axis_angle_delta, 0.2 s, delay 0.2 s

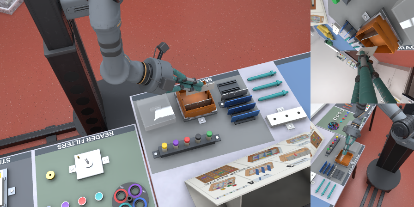R 316 -384 104, 80 0 -59, -59 0 -80, 2. Camera 88 -939 924, 8 54 -84, 97 -24 -6

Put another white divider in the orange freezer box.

position: -1.4 -0.2 -0.8; rotation: 0.40 0.56 0.73 0.5; gripper: 0.0
